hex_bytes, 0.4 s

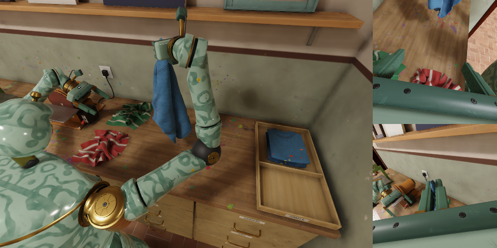R -88 200 612, -49 17 86, 87 0 50, 5. L -406 479 653, 79 59 -15, -18 -1 -98, 110. Base. Camera 738, -1 68 73, 100 1 0

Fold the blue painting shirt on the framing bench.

7E6727845ABD7FC78BF0483F82F8047AF81982F000800800800
